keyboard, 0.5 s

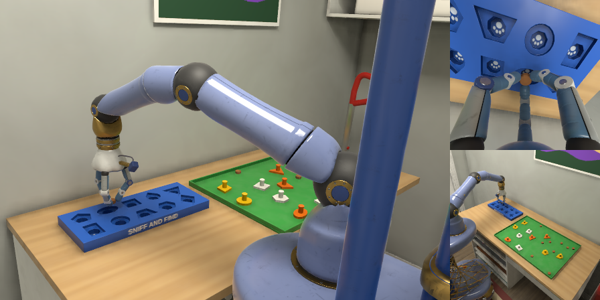R -289 487 977, 1 100 0, -89 1 -46, 18, tips 0 -17 145, 16 9 146, -14 8 145. Base. Camera 553, 2 32 95, 100 -5 0

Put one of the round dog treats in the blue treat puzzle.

> a12 f10 s2 e1 x15 index -1 1 0
